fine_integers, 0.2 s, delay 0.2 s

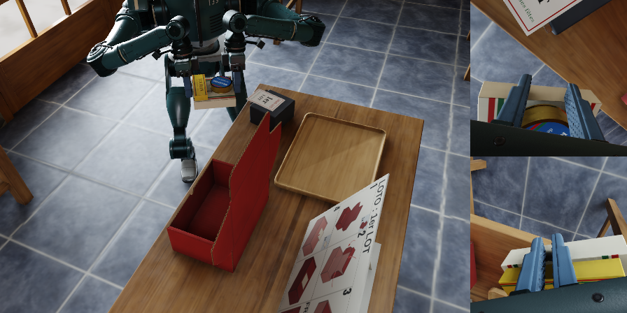R 468 -60 148, 25 4 -97, -97 7 -25, 9. L 460 96 148, 24 -5 -97, 97 1 24, 38. Base. Camera 1541 -21 925, -70 7 -71, 13 99 -4
46784,-6001,14754,-19967,21365,-2147,929,46047,9615,14752,20639,20738,2049,3822,0,0,0

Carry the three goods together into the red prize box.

46608,-5028,14992,-19843,21080,-1715,971,45936,8596,14936,20596,20395,1675,3824,301,-1397,149
